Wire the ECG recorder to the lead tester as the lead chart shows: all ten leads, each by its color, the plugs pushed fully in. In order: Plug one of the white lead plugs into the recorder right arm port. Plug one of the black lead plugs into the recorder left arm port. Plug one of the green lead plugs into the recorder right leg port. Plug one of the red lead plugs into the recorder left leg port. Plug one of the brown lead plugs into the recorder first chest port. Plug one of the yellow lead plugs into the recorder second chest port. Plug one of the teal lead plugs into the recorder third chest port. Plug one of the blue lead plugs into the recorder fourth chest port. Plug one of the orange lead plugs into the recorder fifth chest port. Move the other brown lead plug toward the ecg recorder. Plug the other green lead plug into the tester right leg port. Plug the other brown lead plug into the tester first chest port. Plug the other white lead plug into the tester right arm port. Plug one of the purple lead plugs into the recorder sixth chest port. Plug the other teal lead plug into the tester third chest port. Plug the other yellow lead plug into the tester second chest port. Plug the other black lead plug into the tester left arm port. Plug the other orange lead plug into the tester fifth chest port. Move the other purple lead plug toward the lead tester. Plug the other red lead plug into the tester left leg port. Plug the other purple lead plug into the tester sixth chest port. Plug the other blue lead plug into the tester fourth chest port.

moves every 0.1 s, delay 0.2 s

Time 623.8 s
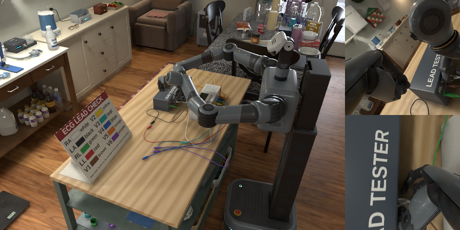C534 R508769683457585470570552549011t517527607i526566609m506544575r487541567e592691704 L490727653486596525540529413000t515452621i524449625m506448625r487449621e541697540

R504444501507494498500 L503474446497490498500t501506501i500501500m500501500
R493447485510493497500 L503476445497490498500i500501500
R480457468512492497500 L502477444498490497500m500501500
R471473453514491497500e463485452 L500478445498491497500i500501500m500500499e523483464
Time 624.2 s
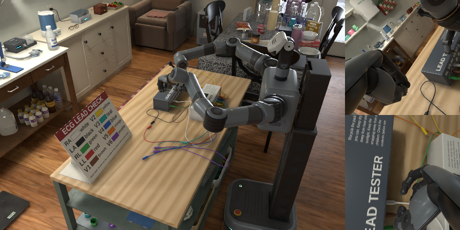C534 R510748685460588474567547557011t517527607i526566609m506544575r487541567e595682706 L492715630485597520554525420000t515456621i524448625m506448625r487449621e546689521

R467490446514491497500 L500480448498492498500t500502500m500499500e524483468
R466504445514491498500 L500483456498494499500m500499500
R470515451513491499500 L500488467499496499500m500501500
R479525465511492500500 L500494483499498499500m500501500
